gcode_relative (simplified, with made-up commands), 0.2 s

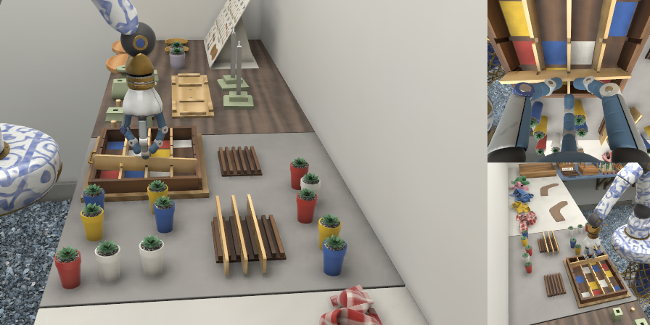R 413 90 90, 1 -5 -100, 86 -50 3, 23, tips 0 -20 146, 15 8 145, -18 11 146. Base. Camera 474 -1111 639, 12 89 -44, 99 -13 2

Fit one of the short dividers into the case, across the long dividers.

G91 G1 X0.7 Y-2.0 Z-8.6 A0.1 B0.2 C-0.4 S24.9
M100 (index) 1.1 0.2 1.1
